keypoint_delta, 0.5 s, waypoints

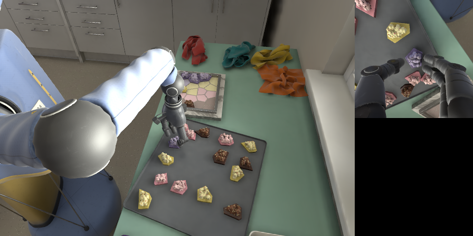R -33 783 637, 0 100 0, -51 0 86, 46, tips 0 -35 177, 15 34 178, -15 34 178. Base. Camera 835, -2 73 69, 100 3 0

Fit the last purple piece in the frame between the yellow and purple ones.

R500513500487501520512501479t500513500i500488500m500488500 B500500500
